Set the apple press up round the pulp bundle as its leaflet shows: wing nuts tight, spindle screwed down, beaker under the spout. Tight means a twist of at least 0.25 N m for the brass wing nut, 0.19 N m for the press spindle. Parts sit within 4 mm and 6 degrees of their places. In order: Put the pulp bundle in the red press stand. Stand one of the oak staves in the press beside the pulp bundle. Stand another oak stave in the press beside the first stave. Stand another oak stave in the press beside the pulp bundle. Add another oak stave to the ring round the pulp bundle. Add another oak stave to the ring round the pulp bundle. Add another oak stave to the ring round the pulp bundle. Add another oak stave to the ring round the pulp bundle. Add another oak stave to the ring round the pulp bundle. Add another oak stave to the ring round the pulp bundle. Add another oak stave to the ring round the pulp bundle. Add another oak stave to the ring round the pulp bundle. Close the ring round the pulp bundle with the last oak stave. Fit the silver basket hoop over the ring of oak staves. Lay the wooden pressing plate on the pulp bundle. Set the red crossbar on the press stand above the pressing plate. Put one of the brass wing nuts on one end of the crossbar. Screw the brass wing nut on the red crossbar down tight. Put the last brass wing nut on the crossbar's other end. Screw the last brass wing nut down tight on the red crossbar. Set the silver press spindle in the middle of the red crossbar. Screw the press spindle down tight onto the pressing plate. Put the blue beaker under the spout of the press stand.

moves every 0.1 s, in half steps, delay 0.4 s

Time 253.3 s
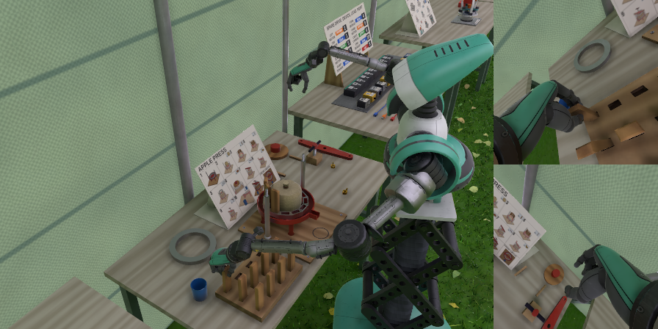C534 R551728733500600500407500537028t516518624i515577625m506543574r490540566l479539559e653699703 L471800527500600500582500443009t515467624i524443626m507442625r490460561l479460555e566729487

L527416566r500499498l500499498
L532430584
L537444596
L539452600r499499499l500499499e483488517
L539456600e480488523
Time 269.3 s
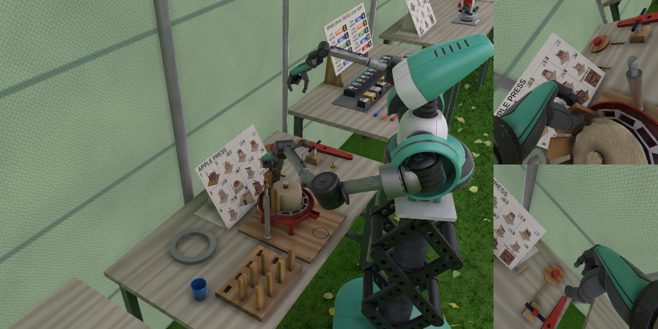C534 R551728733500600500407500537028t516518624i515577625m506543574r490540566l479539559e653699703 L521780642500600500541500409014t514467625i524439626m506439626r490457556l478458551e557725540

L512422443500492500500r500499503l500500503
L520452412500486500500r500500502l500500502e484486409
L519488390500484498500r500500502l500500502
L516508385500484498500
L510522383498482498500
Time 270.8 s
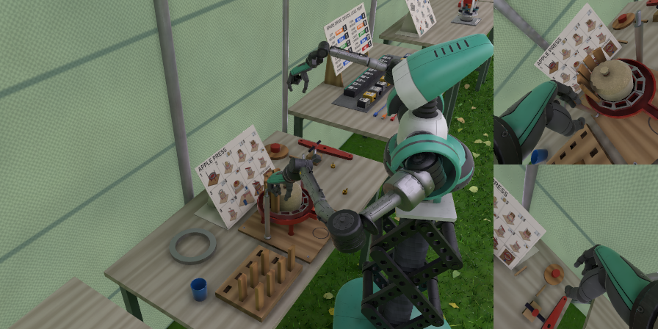C534 R551728733500600500407500537028t516518624i515577625m506543574r490540566l479539559e653699703 L523768587500600501566501425028t515475624i524432625m506431625r490460566l478461559e563720486

L451538403500484500500
L454558417500486500500
L459576433500488500500e510504493
L473588458
L487586481500496500500
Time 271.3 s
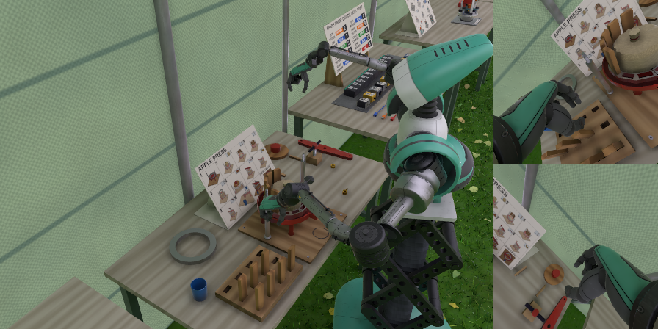C534 R551728733500600500407500537028t516518624i515577625m506543574r490540566l479539559e653699703 L513775560499600501577501436028t515475624i524432625m506431625r490460566l478461559e574717470

L500578496
L500558500
L500532500
hold
hold
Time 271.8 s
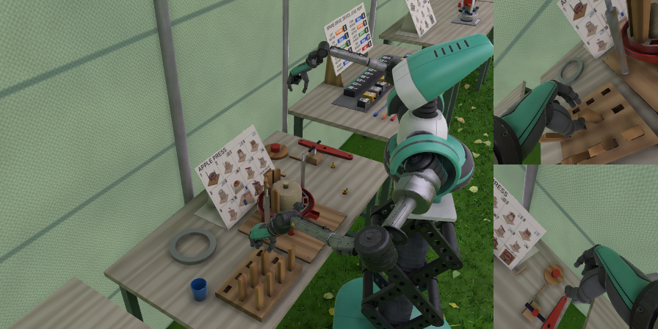C534 R551728733500600500407500537028t516518624i515577625m506543574r490540566l479539559e653700703 L505793545500600501582500442028t515475624i524432625m506431625r490460566l478461559e577719469

hold
Lt500496500i500505500m500505500
hold
Li500506500m500505500
Lt500497501i500506500m500505500
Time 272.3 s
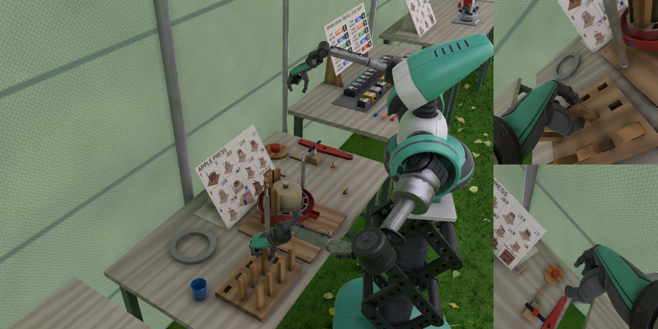C534 R551728733500600500407500537028t516518624i515577625m506543574r490540566l479539559e653699703 L505801545500600501582501443028t515475624i524432625m506431625r490460566l478461559e577723471

Lt500497501i500506500m500505500
Lt500496500i500506500m500505500
Lt500494500i500506500m500505500
Lt500499500i500501500m500505500
Lt500498499i499503499m500501499
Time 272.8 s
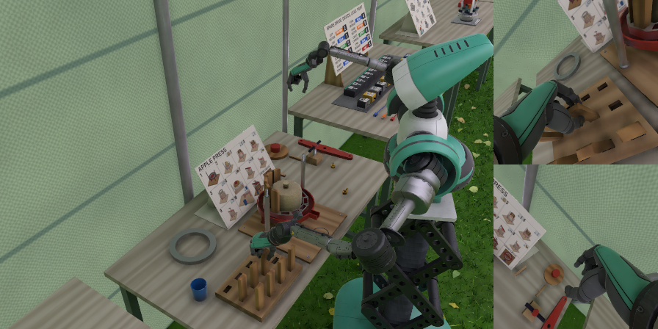C534 R551728733500600500407500537028t516518624i515577625m506543574r490540566l479539559e653700703 L505801545500600501582501443016t515470624i524439626m506438625r490460566l478461559e577723471

Lt500491497i499505498m500502498r500500499
Lt501485495i498507497m499504497r500500497l501500498
Lt502482494i498508497m499507497
Li498508497r500500497l501499497
Lt502484495r500500497
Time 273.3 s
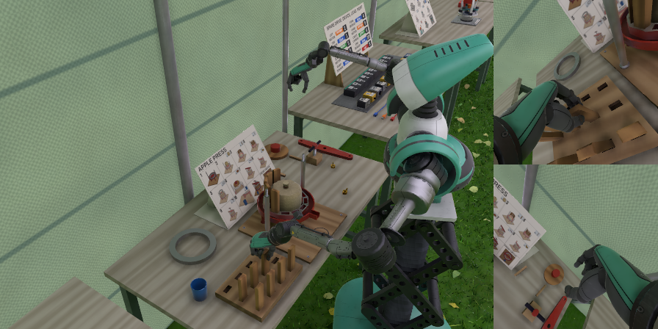C534 R551728733500600500407500537028t516518624i515577625m506543574r490540566l479539559e653700703 L505801545500600500582501443011t515469625i524443626m506443625r490460566l478461559e577722471

L500486500l501500498
L500466500r500500497l500500498
L502440504
L507418510498502500500r500499497l500500498
L515406521498508500500
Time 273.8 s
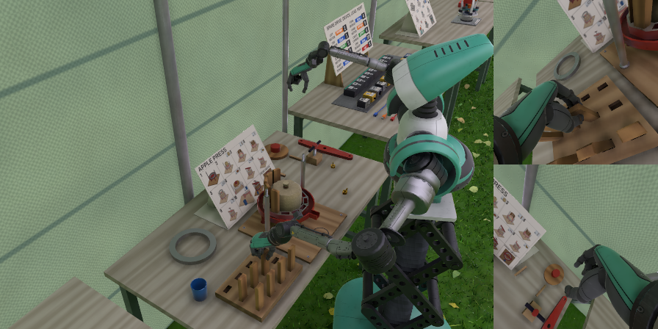C534 R551728733500600500407500537028t516518624i515577625m506543574r490540566l479539559e653700703 L505801545500600501582501443009t515467624i524443626m506443625r490460562l479460556e577723471

L531406540500514500500r500499498l500499498
L544416559500520500500
L551428577500526498500
L554440587500530498500r500499499l500499499e470494526
L552448593500530498500e464496533
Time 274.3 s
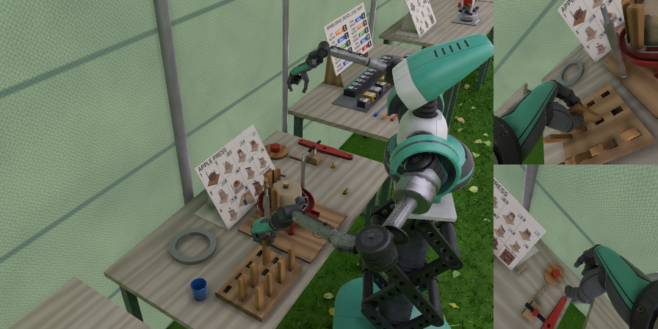C534 R551728733500600500407500537028t516518624i515577625m506543574r490540566l479539559e653700703 L507783548499600500580501440009t515467624i524443626m506443625r490459558l479460553e577717468

L551452595500530500500
L547454597500530500500r500499499
L543452599500532500500
L537450602500532498500
L531450604500532498500
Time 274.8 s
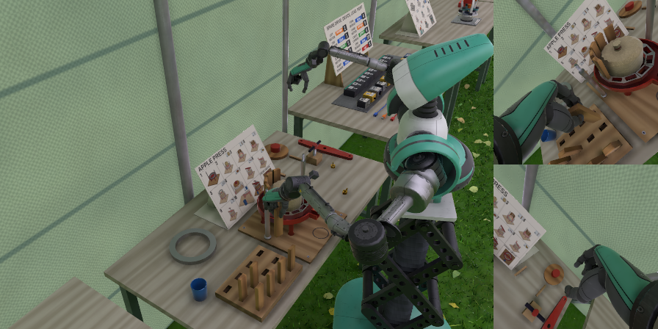C534 R551728733500600500407500537028t516518624i515577625m506543574r490540566l479539559e653699703 L518768566499600500566500425009t515467624i524443626m506443625r490458557l478458551e572715471

L527450604500530500500e452490584
L523452605502530500500e456486589
L519452605502530500500e460484595
L513452605502532500500
L509450606500532502500
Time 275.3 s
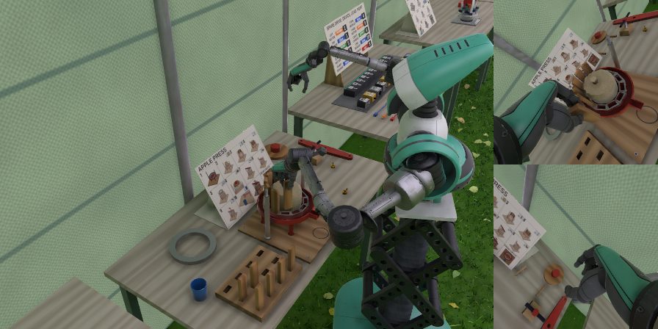C534 R551728733500600500407500537028t516518624i515577625m506543574r490540566l479539559e653699703 L529755593500600499541499409009t515467624i524443626m506443625r490458556l478458551e561716487

L505452608500530502500
L502454610500530500500
L497470606502528500500
L493492601502528500500
L492530581502522502500
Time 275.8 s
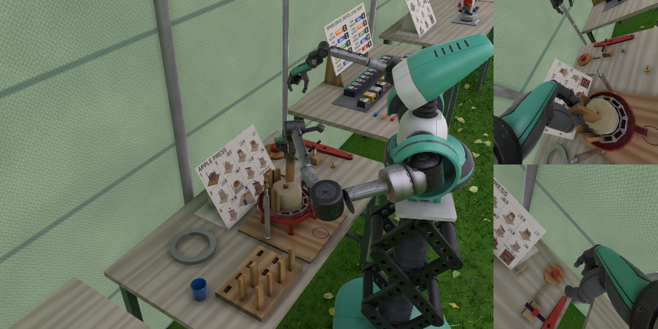C534 R551728733500600500407500537028t516518624i515577625m506543574r490540566l479539559e653699703 L533743620500600499515499401009t515467624i524443626m506443625r490458556l478458551e551712512

L491568551502514502500
L493588521e511532517
L496578502
L498550496
L500524496
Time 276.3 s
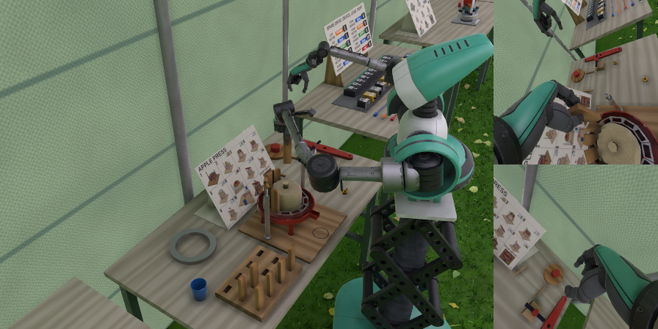C534 R551728733500600500407500537028t516518624i515577625m506543574r490540566l479539559e653699703 L533740643500600499493499400009t515467624i524443626m506443625r490458556l478458551e552708540

L500506500500500500500
hold
hold
L502510496500498500500
L504526494500496500500
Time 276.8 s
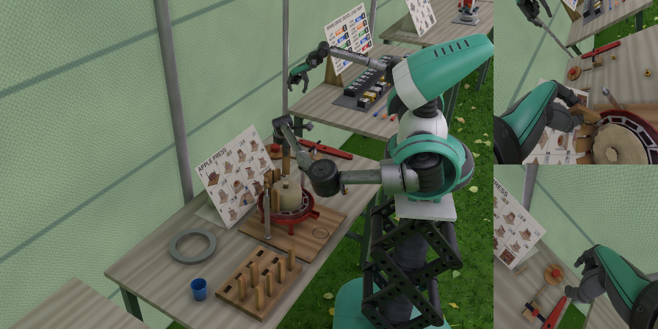C534 R551728733500600500407500537028t516518624i515577625m506543574r490540566l479539559e653699703 L532756645500600500491500400009t515467624i524443626m506443625r490458556l478458551e554714543

L504550496
L502566498
L500570500
L500560500
L500542500
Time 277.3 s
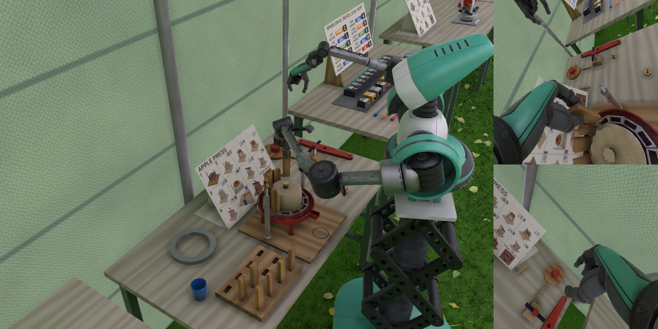C534 R551728733500600500407500537028t516518624i515577625m506543574r490540566l479539559e653699703 L532759645500600500493500400009t515467624i524443626m506443625r490458556l478458551e554716542

L500528500
L500522500
L500524500
L502524500
L500522500
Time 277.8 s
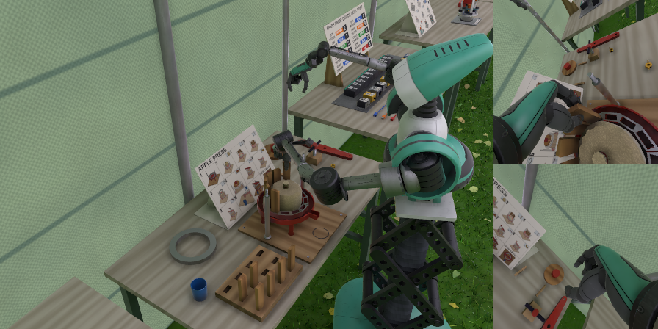C534 R551728733500600500407500537028t516518624i515577625m506543574r490540566l479539559e653699703 L532774645500600499493499400009t515467624i524443626m506443625r490458556l478458551e557722543

L500514498
L500506498
hold
hold
L500500500t501492498i499505498m500504498
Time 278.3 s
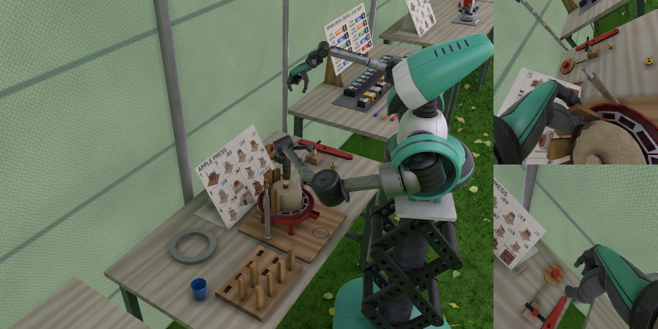C534 R551728733500600500407500537028t516518624i515577625m506543574r490540566l479539559e653699703 L532779645500600499493499400009t515467624i524443626m506443625r490458556l478458551e558725543

Lt500499500i500501500m500501500
Lt500501500i500499500m500499500
Lt500501500i500498500m500498500
Lt500502500i500497500m500497500
L500494500t500502500i500497500m500497500
L500474500t500507500i500490500m500492500r500500503l501502502e492484495
L500448498t500505500r500501504l500501503
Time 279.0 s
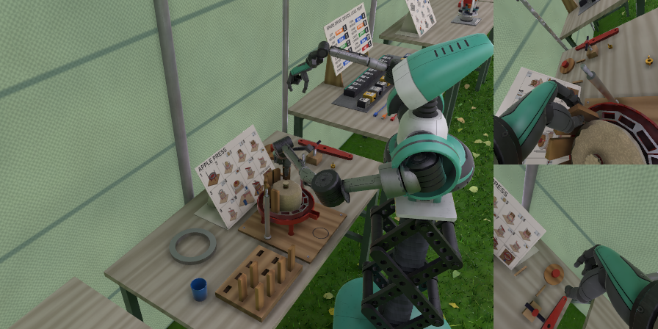C534 R551728733500600500407500537028t516518624i515577625m506543574r490540566l479539559e653699703 L532780645500600500493499400012t515469625i524442626m506442625r490458556l478458551e558725543

L501428490500498500500m500494500r500503504l501502505
L502418478500494500500r500501505l500500504
L502438446500488500500t501500500l500500502
L500466414500480500500r500500504l500500502
L496494390500474498500e490502382
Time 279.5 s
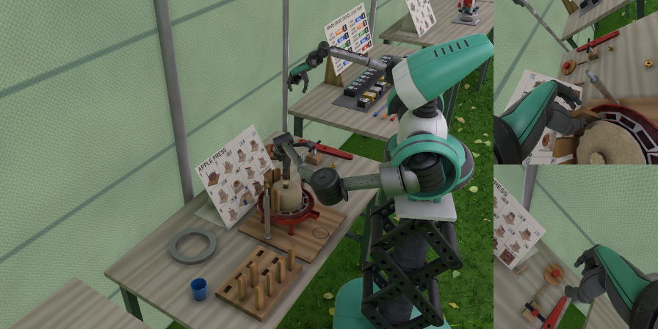C534 R551728733500600500407500537028t516518624i515577625m506543574r490540566l479539559e653699703 L532775645500600499493499400026t514475625i524434626m506434625r490458558l478460553e557723542

L494508384500474498500r500500502l500500502e500502380
L492516384500474498500r500500502
L490518386500472498500l500500501
L486516387498472498500l501501501
L480518387498472498500
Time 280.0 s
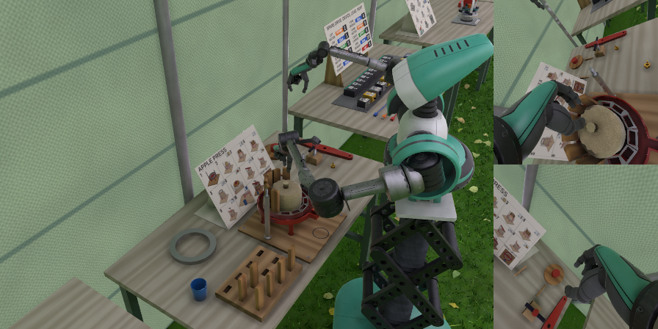C534 R551728733500600500407500537028t516518624i515577625m506543574r490540566l479539559e653699703 L532763627499600500508500400029t515475625i524431626m506432625r490460565l478460558e553720524

L474516388498472500500
L472518388500472500500e540486411
L468516390500472498500
L464516390500472498500
L461514394498472500500
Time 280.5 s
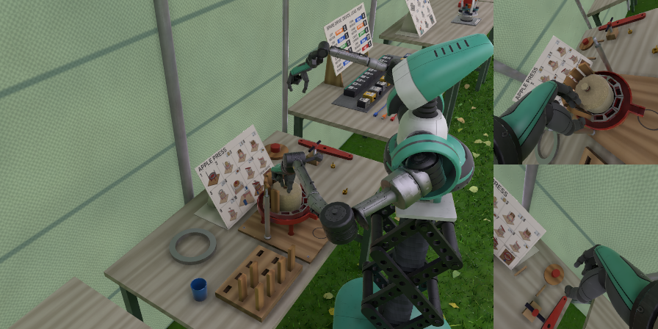C534 R551728733500600500407500537028t516518624i515577625m506543574r490540566l479539559e653699703 L529767601499600500529500404029t515475625i524431626m506432625r490460566l479461559e558721497

L457514395498472500500
L453514397500472500500
L451518397500472500500
L447516399500472500500
L443516402500472500500
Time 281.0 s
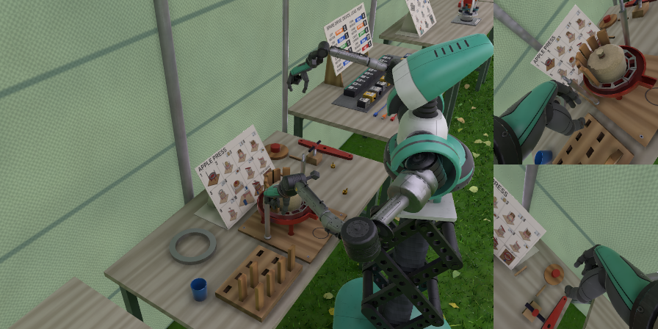C534 R551728733500600500407500537028t516518624i515577625m506543574r490540566l479539559e653699703 L520771574500600500552500414029t515475625i524431626m506432625r490460566l479461559e569717476

L439522406500474500500
L440532412498476500500e507492491
L445554424500478500500
L454572439500482500500
L473588464500488500500
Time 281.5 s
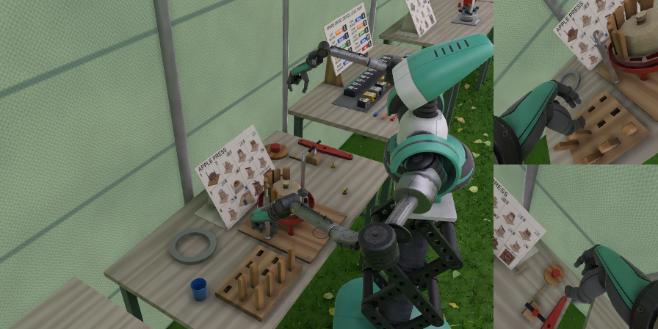C534 R551728733500600500407500537028t516518624i515577625m506543574r490540566l479539559e653699703 L506775546500600501572501431029t515475625i524431626m506432625r490460566l479461559e578714466

L489586485
L500574498
L502556502
L502532502
hold
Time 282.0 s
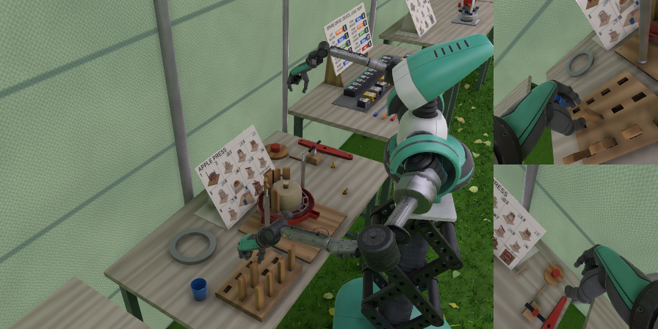C534 R551728733500600500407500537028t516518624i515577625m506543574r490540566l479539559e653700703 L495791531501600501582500443029t515475625i524431626m506432625r490460566l479461559e578716467

L500500500
hold
hold
L498500502t500494500i500506500m500505500
hold
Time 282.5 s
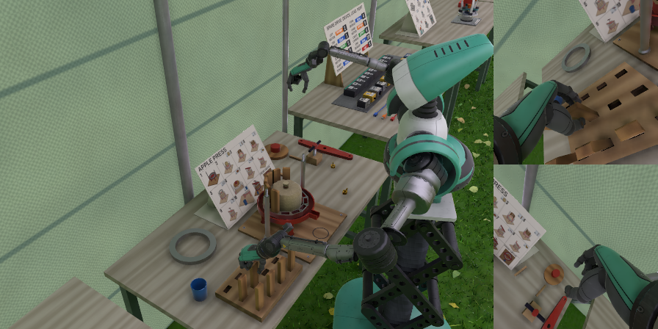C534 R551728733500600500407500537028t516518624i515577625m506543574r490540566l479539559e653700703 L495801531500600500582500443029t515475625i524431626m506432625r490460566l479461559e577721469

Li500507500m500505500
Lt500495500i500507500m500505500
Lt500495500i500507500m500505500
L500498500t500495500i500507500m500505500
Lt500500499i500502499m500505500
Lt500495498i499504498m500501499
Lt501489497i498506498m500503498r500500498l500500499
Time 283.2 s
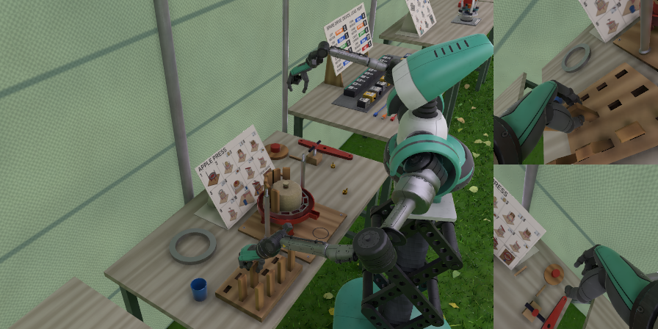C534 R551728733500600500407500537028t516518624i515577625m506543574r490540566l479539559e653700703 L495801531500600500582500443015t515469625i524439626m506438625r490460566l479461559e577721470

Lt501483495i498508498m500504497r500500497l500500497
Lt502482495i498509497m500506497l501500497
Lm500507497r500500497
Lt502484495r500500497l501499498
L500496500l500500498
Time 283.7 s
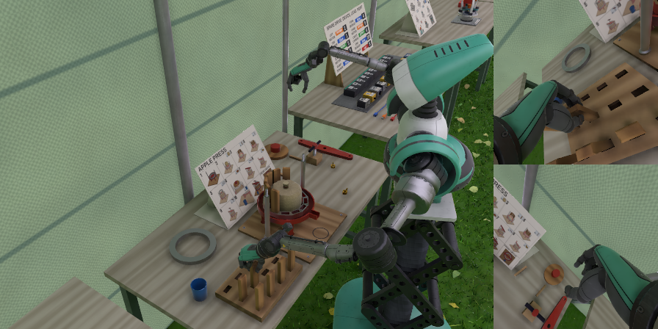C534 R551728733500600500407500537028t516518624i515577625m506543574r490540566l479539559e653700703 L495801531500600500582500443011t515468624i524443626m506441625r490460566l479461559e577721470

L500478500r500500497l500500498
L500454500r500500497l500500498
L500428502
L505412508500504500500r499499497l500499498
L509398519500510500500
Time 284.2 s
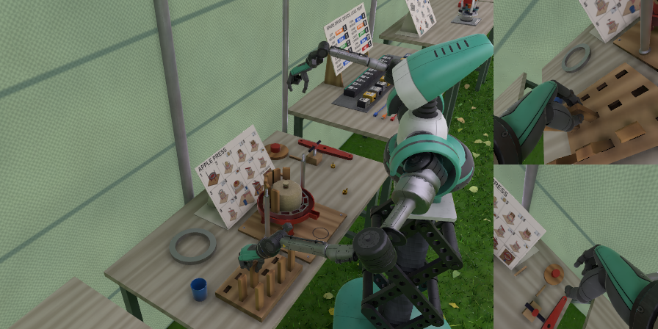C534 R551728733500600500407500537028t516518624i515577625m506543574r490540566l479539559e653700703 L495801531500600500582500443009t515466625i524443626m507441625r491460561l479460555e577721470

L516396535500516500500
L522400555500522498500r500499499l500499499
L529410568500528498500e481476509
L534424582500532498500e475482516
L538434588500536500500m499507497r500499499e470494524
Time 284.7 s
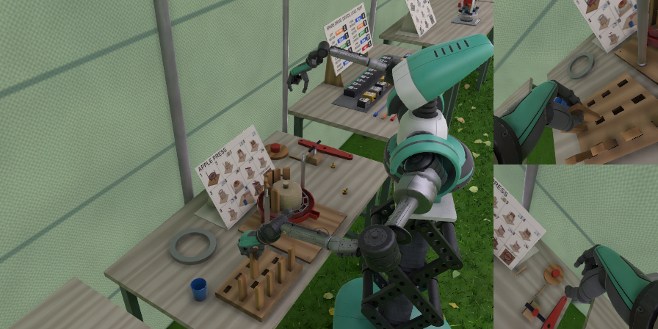C534 R551728733500600500407500537028t516518624i515577625m506543574r490540566l479539559e653700703 L495786532499600500581501442009t515466625i524443626m507441625r490460558l479460553e579715466

L541448595500538500500e466506532
L541456597500540500500e461502539
L541462597500540500500e457504547
L543468597500540498500e457506551
L543468597500540498500
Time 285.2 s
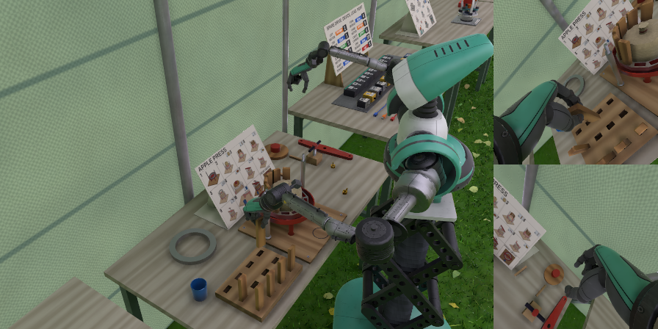C534 R551728733500600500407500537028t516518624i515577625m506543574r490540566l479539559e653700703 L503762550500600500564500423009t515466625i524443626m507441625r490458557l478459551e574710468

L541468597500540500500
L541470597502540500500
L541470597502540500500
L543470597502540500500
L543470597500540500500e464490585
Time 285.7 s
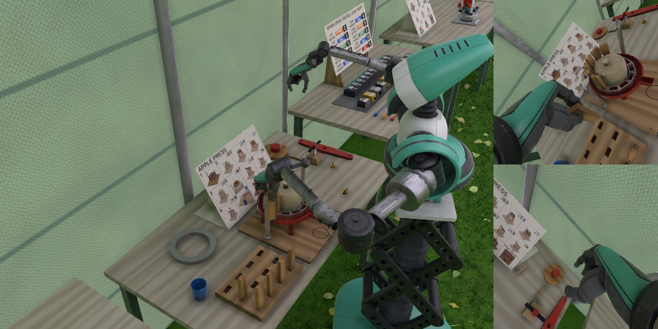C534 R551728733500600500407500537028t516518624i515577625m506543574r490540566l479539559e653699703 L512754572500600500537500407009t515466625i524443626m506441625r490458556l478459551e564712480

L541470597500540500500
L541468597500540500500
L543470597502540500500
L543470597502540500500
L543472597500540500500
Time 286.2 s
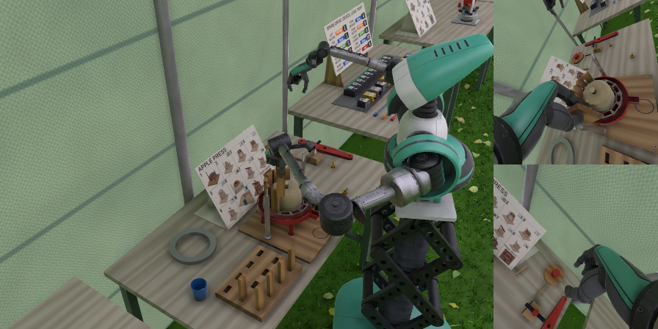C534 R551728733500600500407500537028t516518624i515577625m506543574r490540566l479539559e653700703 L524746599500600500500500400009t515466625i524443626m506441625r490458556l478459551e554712499

L541478597500538502500
L540498593500538502500e512480609
L536524584502534500500
L526560558502524500500t503484495r500499500
L514586529502512500500
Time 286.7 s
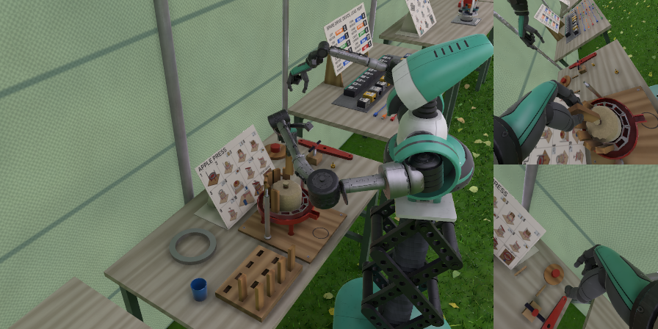C534 R551728733500600500407500537028t516518624i515577625m506543574r490540566l479539559e653700703 L533739621501600500468500405009t515466625i524443626m506441625r490458556l478459551e550709525

L503584508
L500564500
L500534500
L500514498
hold
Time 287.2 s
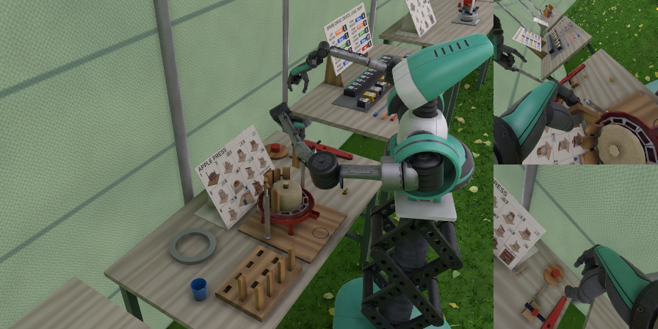C534 R551729733500600500407500537028t516518624i515577625m506543574r490540566l479539559e653700703 L542747641500600500443500418009t515466625i524443626m506441625r490457556l478459551e554710545

hold
hold
L502510496
L502524494500498500500
L502550494
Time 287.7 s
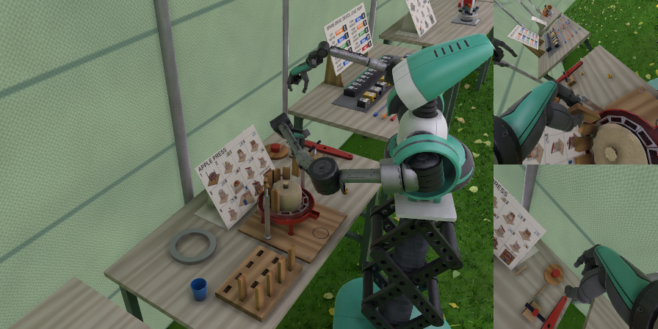C534 R551728733500600500407500537028t516518624i515577625m506543574r490540566l479539559e653699703 L542756641500600500443500418009t515466625i524443626m506441625r490457556l478459551e555715545

L502566498e508524499
L502570500e508522503
L500558500
L500542500
L500530498
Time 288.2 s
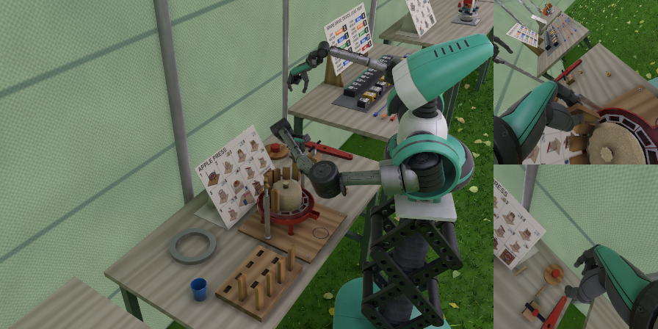C534 R551728733500600500407500537028t516518624i515577625m506543574r490540566l479539559e653699703 L542763640500600500444500417009t515466625i524443626m506441625r490457556l478459551e555717544

L500522500
L502524500
L502524500
L500522498
L500514500
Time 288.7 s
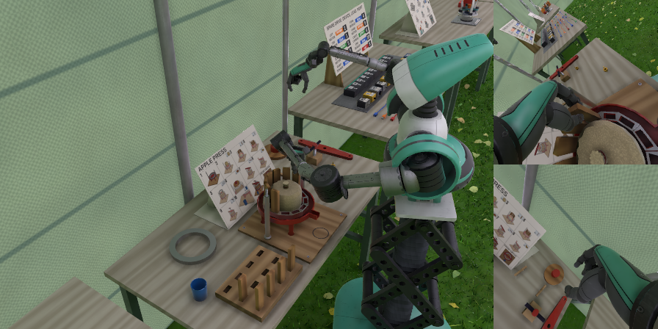C534 R551728733500600500407500537028t516518624i515577625m506543574r490540566l479539559e653699703 L542775640500600500444500417009t515466625i524443626m506441625r490457556l478459551e557722545

hold
hold
hold
Lt501492498i499505499m500503499
L502502500t500499500i500501500m500501500
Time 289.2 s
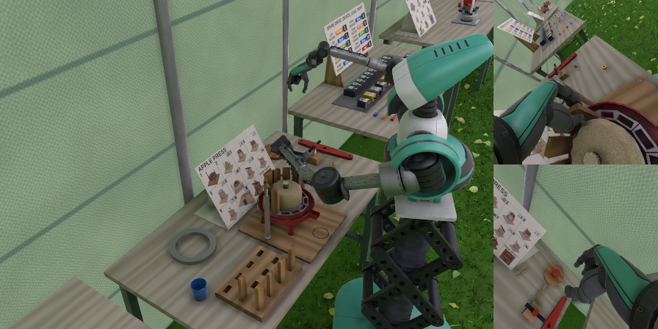C534 R551728733500600500407500537028t516518624i515577625m506543574r490540566l479539559e653699703 L542780640500600500444500417009t515466625i524443626m506442625r490457556l478459551e559724546

Lt500501500i500499500m500499500
Lt500501500i500498500m500498500
L500500500t500501500i500497500m500497500
L500494500t500502500i500497500m500496500
L502470500t500508499i500490499m500489500r500501502l500501501
L502444500t500507499m500487500r500502506l500502505
L502412500t500504499i500494499m501487500r500501505
L495396490498496500500m501496500r500501503l500501503e479454481
L485400463498486500500r500500502l501500502e472458450
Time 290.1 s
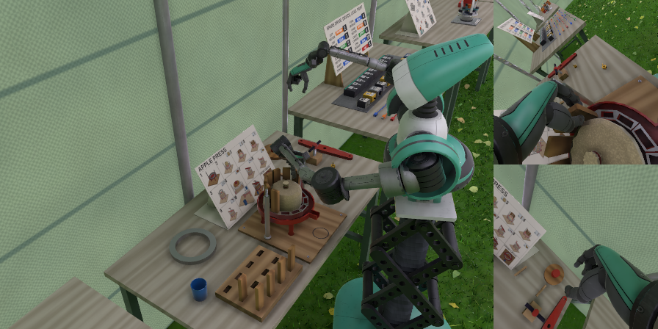C534 R551728733500600500407500537028t516518624i515577625m506543574r490540566l479539559e653699703 L542780640500600500444500417015t515470625i524439626m506440625r490457556l478459551e559725546

L469426430498476500500m500504500r500500502e472472416
L455462405500468500500r500500502e480492391
L449490393500462500500r500500502l500500502e490502382
L448508389500460498500r500500502e502508382
L450514389500460498500l500500502e510508387
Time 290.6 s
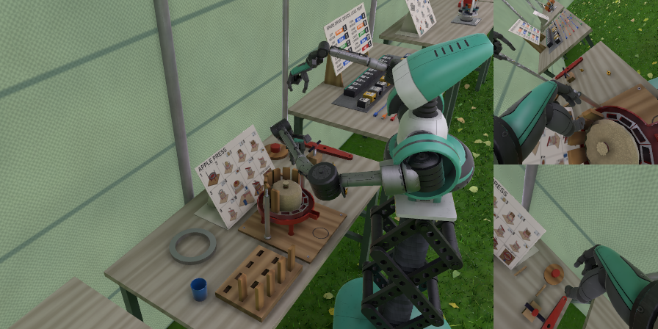C534 R551728733500600500407500537028t516518624i515577625m506543574r490540566l479539559e653699703 L541760638500600500447500415030t515475624i524432625m507428625r490459562l478461556e554716541

L450514391500462500500r500501501e519504394
L450514391500462500500r500501501e523502402
L448514391500460500500e530498406
L448516391498460498500e532496414
L450516391498460500500e535492419
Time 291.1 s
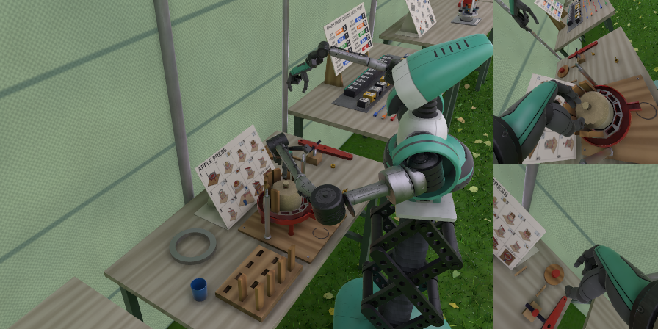C534 R551728733500600500407500537028t516518624i515577625m506543574r490540566l479539559e653700703 L528757609500600500480500402029t515475624i524432625m507431625r490459565l479461559e552716512

L450514391500462500500
L450514391500462500500
L448514391500462500500
L448514391498460500500
L448516391498460500500
